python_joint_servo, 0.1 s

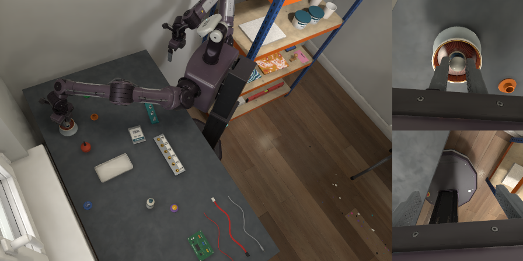R joints -24 143 64 142 -58 44 -165, 286 -112 186, 0 0 -100, 0 -100 0, 110. L joints -50 138 11 68 -51 44 117, 536 524 69, 0 0 -100, 10 -99 0, 24. Torso joints 617. Base. Camera -180 996 1489, 9 -49 -87, -87 -47 18
right.servo_j([-0.420, 2.494, 1.116, 2.471, -1.021, 0.774, -2.879])
right.gripper.move(0.110)
left.servo_j([-0.876, 2.406, 0.185, 1.179, -0.897, 0.768, 2.036])
left.gripper.move(0.024)
torso.move(0.617)
base.move(0.000, 0.000, 0.000)

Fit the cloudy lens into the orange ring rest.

left.servo_j([-0.866, 2.402, 0.184, 1.190, -0.901, 0.763, 2.037])
left.gripper.move(0.022)
